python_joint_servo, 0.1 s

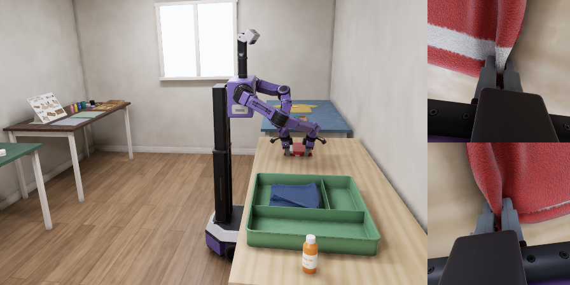R joints 64 31 88 77 -67 -77 -118, 486 -85 22, -18 29 -94, 0 95 30, 12. L joints 83 -20 54 75 -71 -88 125, 363 -90 22, 18 29 -94, 1 -96 -30, 12. Torso joints 842. Base. Camera 311 -2423 831, -19 94 -30, 98 19 -4
right.servo_j([1.109, 0.536, 1.534, 1.350, -1.166, -1.341, -2.053])
right.gripper.move(0.012)
left.servo_j([1.444, -0.341, 0.936, 1.316, -1.242, -1.536, 2.180])
left.gripper.move(0.012)
torso.move(0.842)
base.move(0.000, 0.000, 0.000)

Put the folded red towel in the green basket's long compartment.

right.servo_j([1.136, 0.530, 1.528, 1.371, -1.165, -1.373, -2.038])
right.gripper.move(0.007)
left.servo_j([1.456, -0.297, 0.975, 1.359, -1.228, -1.564, 2.212])
left.gripper.move(0.006)
